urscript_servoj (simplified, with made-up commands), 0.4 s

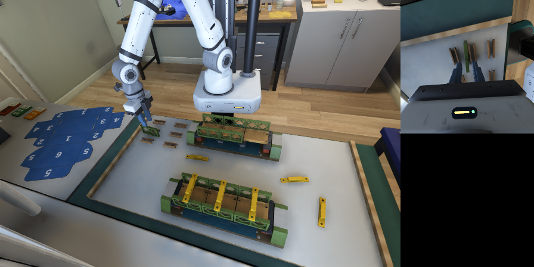R joints 38 18 121 0 41 66, 401 -264 97, -1 1 -100, -97 24 1, 25. Torso joints 378. Camera 926 112 599, -67 -19 -72, -18 98 -10
servoj([0.6599, 0.3227, 2.1061, 0.0032, 0.7239, 1.1464])
rq_move(198)
set_torso([0.378])

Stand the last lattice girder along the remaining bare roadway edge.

servoj([0.6642, 0.3401, 2.1049, -0.0023, 0.7034, 1.1460])
